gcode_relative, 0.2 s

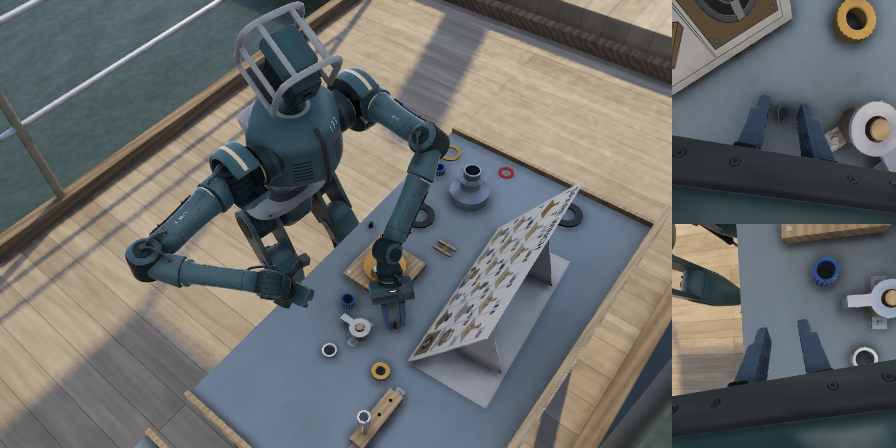R 338 -263 118, -14 48 -87, 96 27 0, 31. L 529 -118 26, 41 -28 -87, -56 -83 0, 31. Base. Camera 1083 -711 1458, -50 39 -78, 67 74 -7

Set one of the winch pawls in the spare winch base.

T2 G91 G1 X0.5 Y0.1 Z-0.3 A0.0 B0.0 C0.0 S1.7
